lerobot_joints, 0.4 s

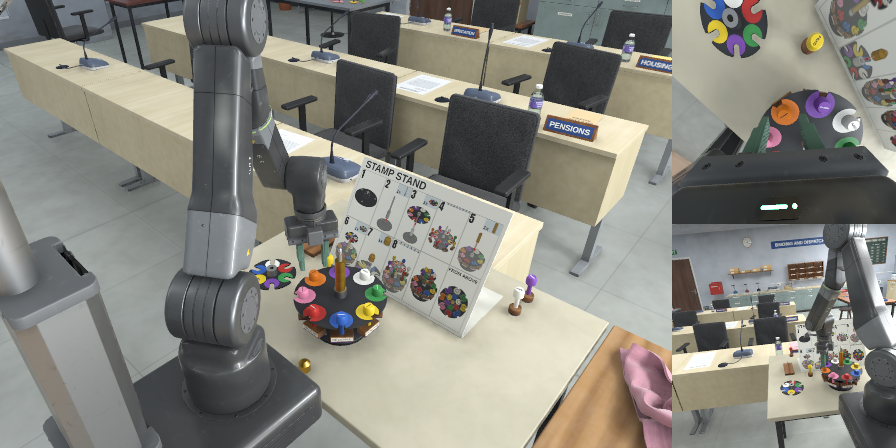R joints -32 32 115 -1 33 -27, 383 126 141, 0 -1 -100, 86 -50 1, 42. Torso joints 524. Base. Camera -223 -562 850, 59 59 -55, 70 -71 -2
{"j1.pos": -32.3, "j2.pos": 32.2, "j3.pos": 115.2, "j4.pos": -0.8, "j5.pos": 32.7, "j6.pos": -26.7, "grip.pos": 38, "t1.pos": 523.7, "forward.pos": 0.0, "left.pos": 0.0, "turn_left.pos": 0.0}

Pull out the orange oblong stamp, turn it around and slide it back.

{"j1.pos": -32.3, "j2.pos": 32.4, "j3.pos": 115.3, "j4.pos": -0.4, "j5.pos": 32.3, "j6.pos": -27.2, "grip.pos": 38, "t1.pos": 523.7, "forward.pos": 0.1, "left.pos": 0.0, "turn_left.pos": 0.0}
